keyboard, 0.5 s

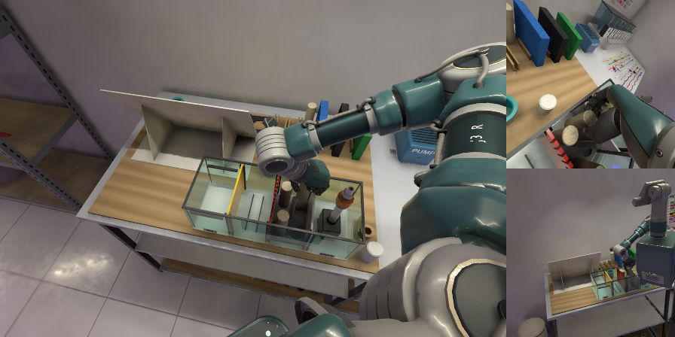R 137 568 345, -1 100 1, 98 1 21, 25, tips 15 25 124, 24 64 126, 6 65 125, -10 43 56, -22 42 51. Base. Head -28 54. Camera 708, 0 81 58, 100 0 0

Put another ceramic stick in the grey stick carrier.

> f12 s1 x15
